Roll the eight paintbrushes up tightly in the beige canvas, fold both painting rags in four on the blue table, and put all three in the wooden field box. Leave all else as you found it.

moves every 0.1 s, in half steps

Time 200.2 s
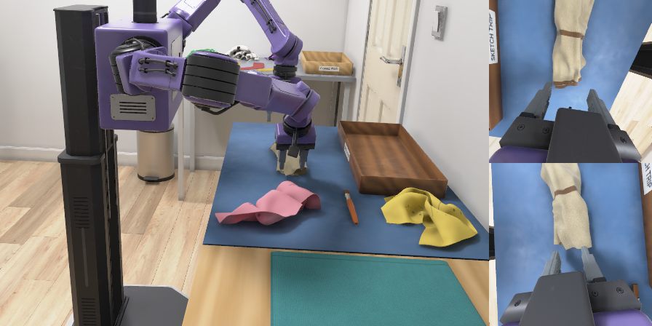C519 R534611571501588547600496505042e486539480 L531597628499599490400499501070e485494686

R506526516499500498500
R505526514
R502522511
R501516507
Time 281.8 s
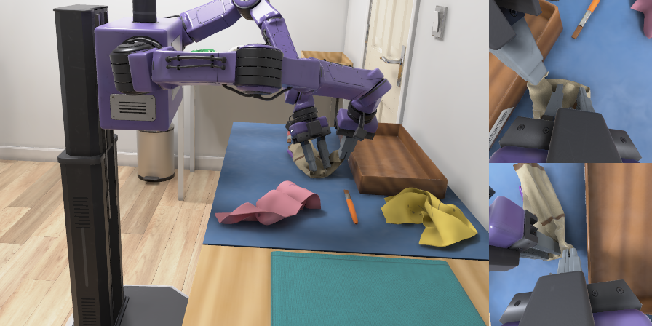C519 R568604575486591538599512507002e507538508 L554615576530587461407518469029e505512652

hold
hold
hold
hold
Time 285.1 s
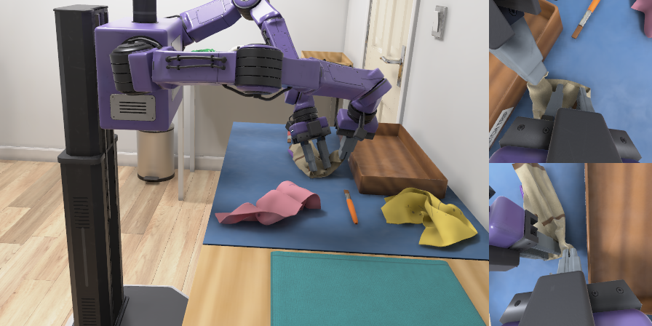C519 R568604575486591538599512507002e507538508 L554615576530587461407518469029e505512652

R500500500511502504500 L501498502503498503500
R500500500522504507500 L504494502502494506500
R500500500529506509500 L507490502504490510500
R500500497530506511500 L510492499503486513500
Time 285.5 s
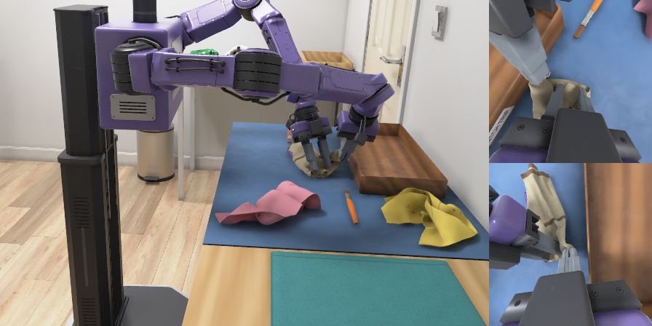C519 R568604575484587547599515507002e507541506 L555614576529588463407516467029e505513652

R502500499522504507500 L510500499503486516500
L510508499503486516497
L506514500502488514500
L503516500502490511500
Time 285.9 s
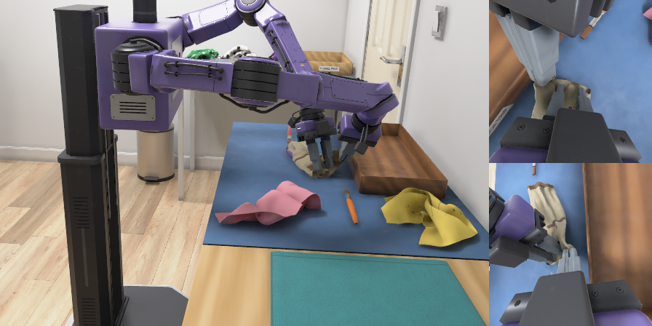C519 R568604575482582555598517507002e506544504 L556614576524591466409509460026e507517653

hold
L500506500501496504500
L500504500501498502500
L500504500500500500503
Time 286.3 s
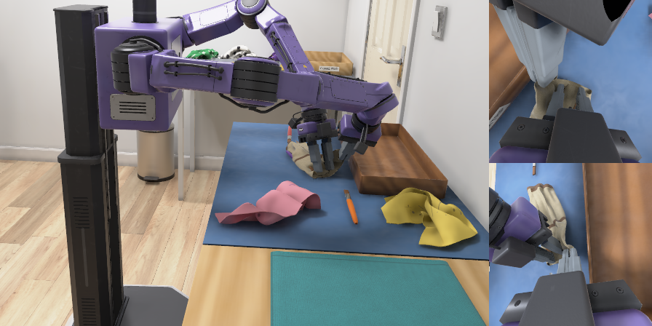C519 R568604575482582555598517507002e506544504 L557616576521592468410506456026e507518652

L500504500500500500500
L500504500500500500497
hold
hold
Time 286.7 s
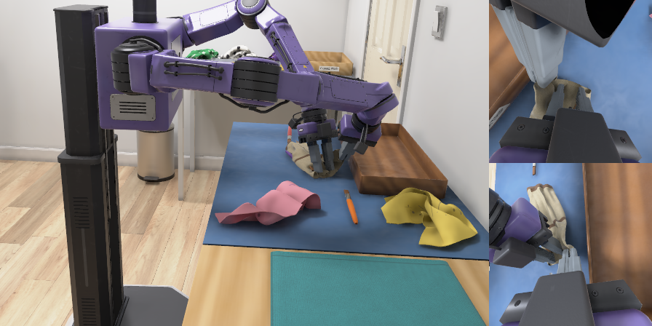C519 R568604575482582555598517507002e506544504 L557616576522592468410506456026e507518652

hold
hold
hold
L498502501500500500495
L498504501
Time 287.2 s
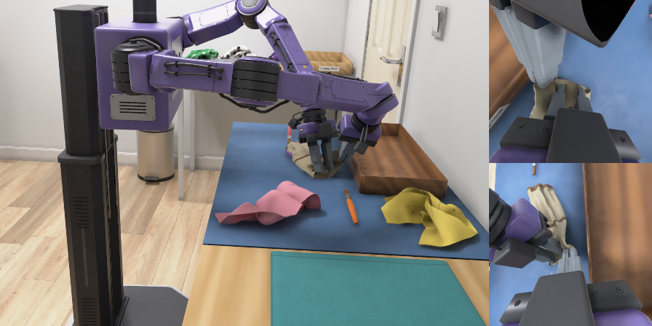C519 R568604575482582555598517507002e506544504 L557616576522592468410506456022e507518652

L498504501500500500497
hold
R500500500 L500504500500500500495
L501506502
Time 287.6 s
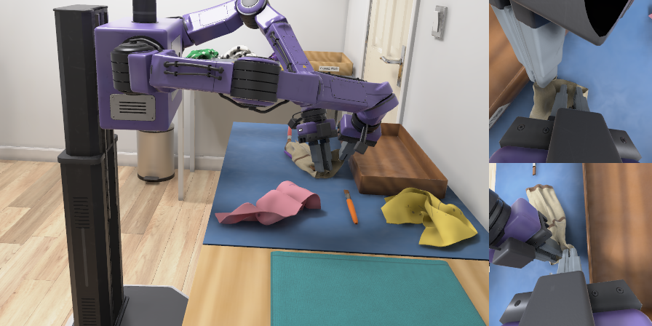C519 R568604575482582555598517507002e506544504 L556616576522592468410506456016e507518652

L501506502501500502497
R500500500
L501506502
L498506501500500500500
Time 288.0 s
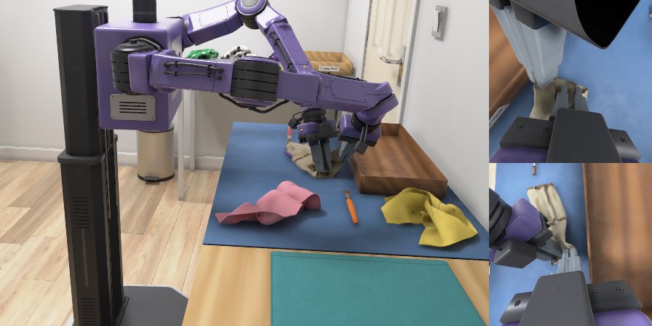C519 R568604575482582555598517506002e506544504 L557616576521592468410506456014e507518652

hold
L498506501500500500496
hold
L501506502500500500497
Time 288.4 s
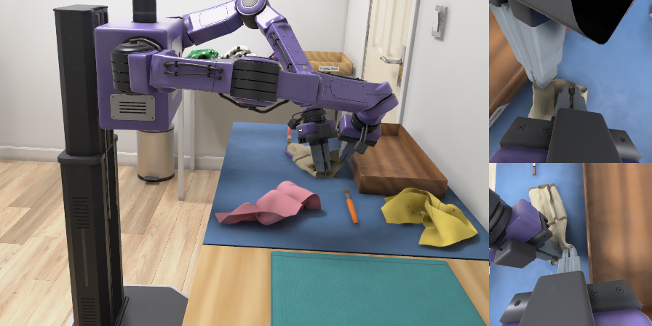C519 R568604575482582555598517507002e506544504 L556616576522592468410506456010e507518652

hold
L501506502500500500503
hold
hold
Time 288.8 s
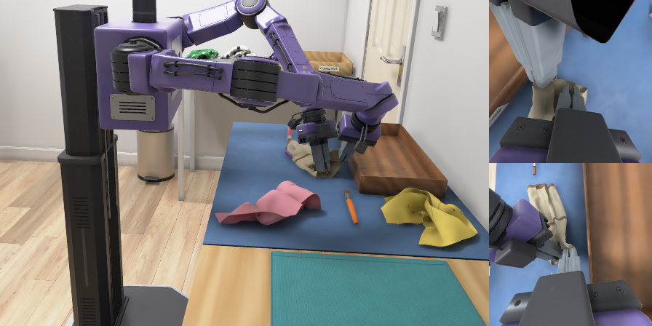C519 R568604575482582555598517507002e506544504 L556616576522592468410506456008e507518652

L500500500
hold
hold
hold
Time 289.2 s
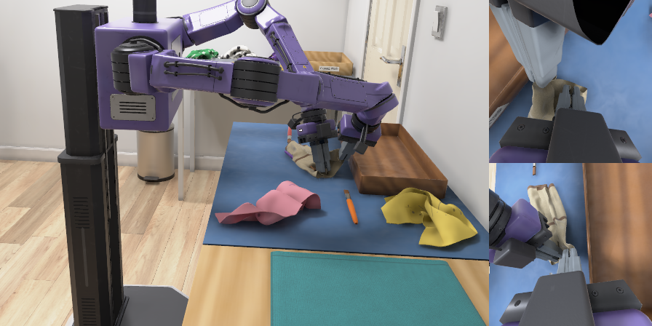C519 R568604575482582555598517507002e506544504 L556616576521592468410506456008e507518652

hold
L501502502500500500497
hold
hold
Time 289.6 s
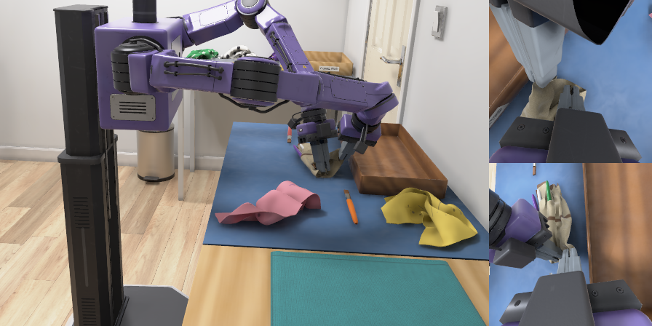C519 R568604575482581555598517507002e506544504 L556616576521592468410506456004e507518652

hold
L500502500500500500497
hold
hold
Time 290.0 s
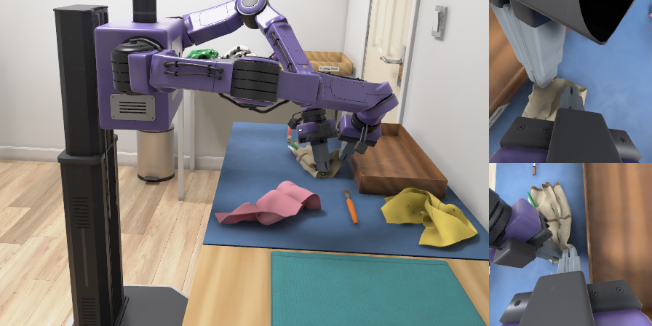C519 R568604575482582555598517507002e506544504 L556616576521592468410506456003e507518652

L500502500500500500504
hold
hold
hold
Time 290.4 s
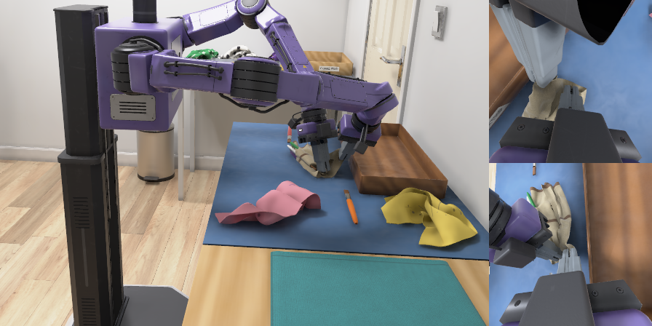C519 R568604575482582555598517507002e506544504 L556616576521592468410506456003e507518652

hold
hold
L499498498500502500500
L494492500502504499500
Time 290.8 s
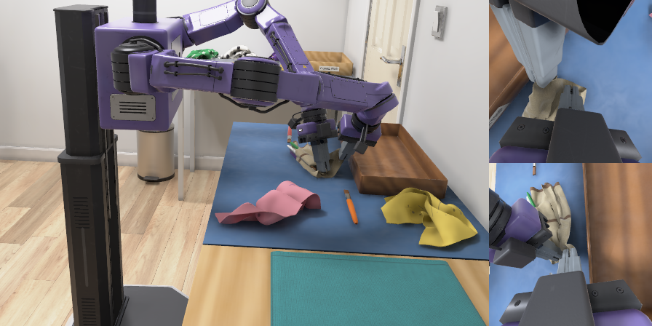C519 R568604575482582555598517507002e506544504 L556616576521592468410506456003e507518652

L487482501502508499500
L480472501503510497500
L473468502505512496500
L464468502505514496500
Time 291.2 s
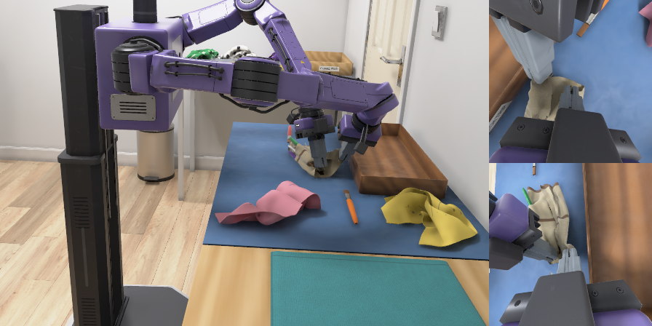C519 R568604575482581555598518507002e506544504 L554612576521593469408508461003e506515653

L460470503505514496500
L457474503506514498500
L454478505506514498500
L454480505506514498500
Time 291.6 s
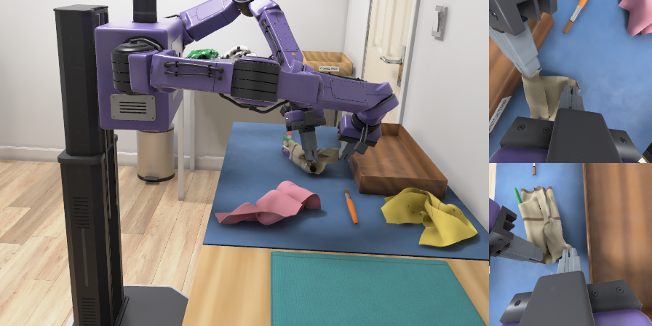C519 R568604575482581555598518507002e506544504 L548608576521593469406511468003e503509654

L453482507504514499500
L451484505504514499500
L451488505506514498500e485478507
L450490504506514498500
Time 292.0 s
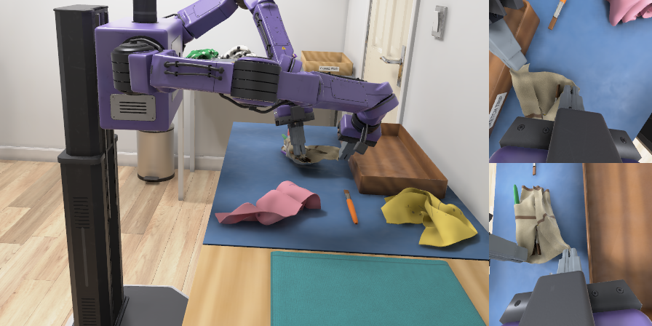C519 R568604575482581555598518507002e506544504 L540605577519593470404513476003e500504655

L453494504506514498500
L456494504506514498500
L466496503504512499500
L476498503504508499500
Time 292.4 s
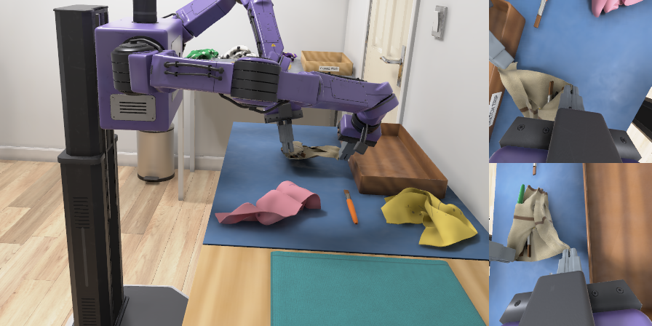C519 R568604575482581555598518507002e506544504 L531604578519594471402515486003e498501656

L486500502
hold
hold
hold
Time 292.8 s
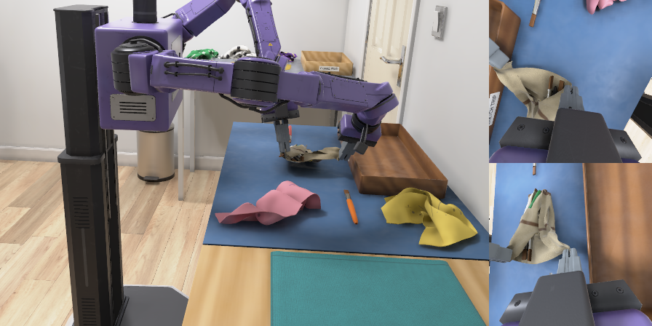C519 R568604575482581555598518507002e506544504 L530604578519594472402516488003e497500655

hold
R500504500497502497500 L494502500498502501500
R500508500493502492500 L489506499500504503500
R497516500487502488500 L482514500501506507500
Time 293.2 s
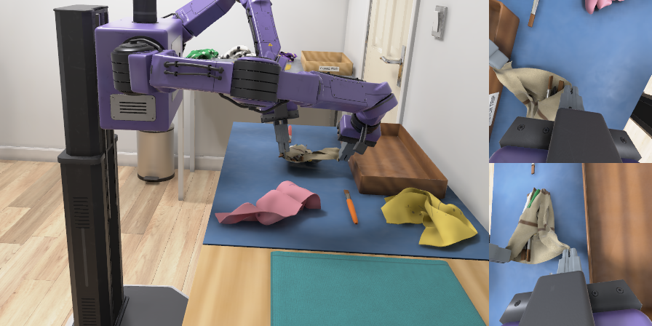C519 R568605575483583554599516506002e506543504 L529604578518594472402515489003e497500655

R497522500483504483500 L476520500504508510500
R496526501479504482500 L472526501505508512500
R497526500479504479500 L472528501505508512500
R496526501477504480500 L473530500505508512500
